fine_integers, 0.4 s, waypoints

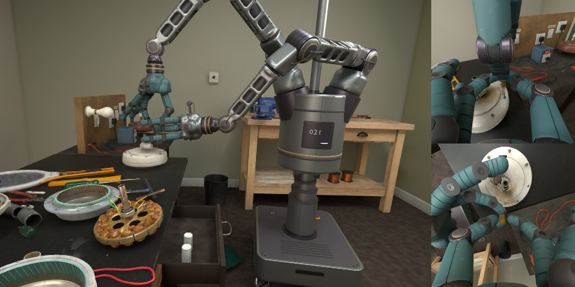R 307 -807 328, -1 0 -100, -16 -99 0, 24, tips 0 -28 232, 37 164 207, 0 25 235, -37 164 207. L 310 -791 295, -13 -98 -15, -99 14 -8, 9, tips 0 19 232, 37 -124 232, 0 -18 232, -37 -124 232. Camera 1490 -344 496, -97 -13 -21, -14 99 4
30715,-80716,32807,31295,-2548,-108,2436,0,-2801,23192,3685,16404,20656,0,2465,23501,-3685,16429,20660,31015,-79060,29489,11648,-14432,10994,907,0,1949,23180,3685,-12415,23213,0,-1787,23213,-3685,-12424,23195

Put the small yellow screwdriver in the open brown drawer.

30933,-80782,32781,31297,-2553,-111,1258,0,-2635,23198,3685,16357,20702,0,1491,23514,-3685,16435,20691,31022,-79060,29282,11660,-14448,10963,0,0,-737,21792,3685,-12445,23200,0,1724,21509,-3685,-12429,23190
